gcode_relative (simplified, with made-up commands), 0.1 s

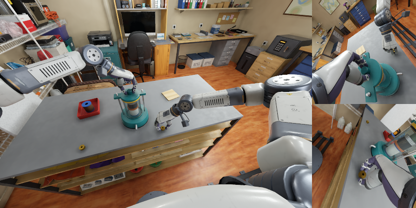R 448 -151 18, 0 0 -100, 26 97 0, 24, tips 15 27 124, 24 66 125, 6 66 125, -10 40 66, -21 39 60. L 583 1 227, -1 -2 -100, -22 98 -2, 23, tips 15 -26 125, 23 -64 126, 5 -64 126, -10 -43 56, -22 -42 51. Base. Camera 128 -21 568, 68 -18 -71, -26 -97 0

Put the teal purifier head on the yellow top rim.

T1 G91 G1 X0.0 Y0.0 Z0.0 A0.0 B0.0 C0.0 S16.0
T1 M100 (thumb) 0.0 1.0 0.0
T1 M100 (index) 0.0 -1.2 0.0
T1 M100 (middle) 0.0 -1.0 0.0
T2 G91 G1 X-0.3 Y0.1 Z8.3 A0.0 B0.0 C0.0 S34.9
T2 M100 (thumb) 0.1 5.0 -0.9
T2 M100 (index) 0.1 -5.8 -0.5
T2 M100 (middle) 0.0 -5.8 -0.9
T2 M100 (ring) 0.2 0.4 1.6
T2 M100 (little) -0.4 1.0 1.0
